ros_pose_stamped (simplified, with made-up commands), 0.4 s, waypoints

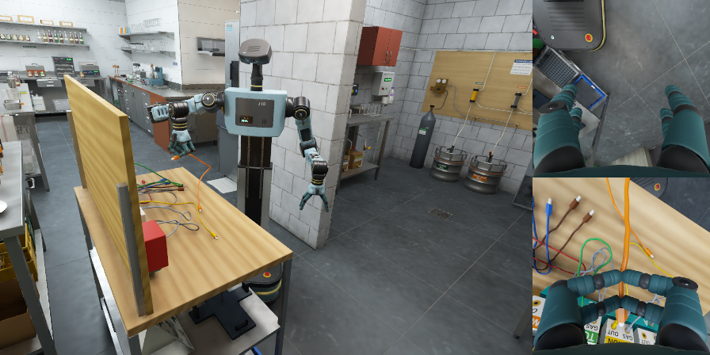R 360 -305 1086, 0 1 -100, 38 93 1, 0, tips 19 -6 109, 19 7 109, -19 7 108, -19 -7 108. L 272 339 834, 0 0 -100, 0 100 0, 112, tips 19 66 131, 19 -66 131, -19 -66 131, -19 66 131. Base. Camera 1600 129 1540, -92 -3 -39, -6 100 5
right_pose: {position: {x: 0.3604, y: -0.3055, z: 1.0857}, orientation: {x: -0.193, y: -0.981, z: -0.005, w: 0.003}}
right_gripper: {position: 0.0000}
right_thumb: {thumb_x: 0.0186, thumb_y: -0.0058, thumb_z: 0.1089}
right_index: {index_x: 0.0186, index_y: 0.0074, index_z: 0.1095}
right_middle: {middle_x: -0.0186, middle_y: 0.0068, middle_z: 0.1083}
right_ring: {ring_x: -0.0186, ring_y: -0.0072, ring_z: 0.1085}
left_pose: {position: {x: 0.2721, y: 0.3394, z: 0.8341}, orientation: {x: 0.000, y: -1.000, z: -0.001, w: 0.002}}
left_gripper: {position: 0.1117}
left_thumb: {thumb_x: 0.0186, thumb_y: 0.0660, thumb_z: 0.1311}
left_index: {index_x: 0.0186, index_y: -0.0661, index_z: 0.1311}
left_middle: {middle_x: -0.0186, middle_y: -0.0661, middle_z: 0.1311}
left_ring: {ring_x: -0.0186, ring_y: 0.0660, ring_z: 0.1311}
base: {forward: 0.0000, left: 0.0000, turn_left: 0.000}

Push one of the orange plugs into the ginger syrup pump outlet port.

right_pose: {position: {x: 0.3443, y: -0.3724, z: 1.0716}, orientation: {x: -0.310, y: -0.951, z: -0.001, w: -0.001}}
right_thumb: {thumb_x: 0.0186, thumb_y: 0.0090, thumb_z: 0.0949}
right_index: {index_x: 0.0186, index_y: -0.0143, index_z: 0.0865}
right_middle: {middle_x: -0.0186, middle_y: -0.0122, middle_z: 0.0879}
right_ring: {ring_x: -0.0186, ring_y: 0.0123, ring_z: 0.0880}
left_pose: {position: {x: 0.2714, y: 0.3390, z: 0.8346}, orientation: {x: 0.000, y: -1.000, z: -0.001, w: 0.001}}
left_thumb: {thumb_x: 0.0186, thumb_y: 0.0661, thumb_z: 0.1310}
left_ring: {ring_x: -0.0186, ring_y: 0.0661, ring_z: 0.1310}
base: {forward: 0.0001, left: 0.0001, turn_left: 0.000}
